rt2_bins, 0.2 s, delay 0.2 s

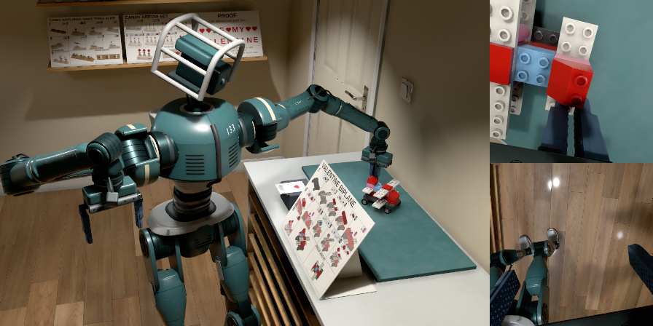R 330 -380 417, 0 0 -100, -2 -100 0, 110. L 70 761 102, 1 0 -100, -96 -30 -1, 8. Base. Camera 1366 -686 1136, -75 48 -46, 53 85 1

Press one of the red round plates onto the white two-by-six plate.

0 128 128 128 128 128 128 0 128 128 126 128 128 128 255 128 128 128
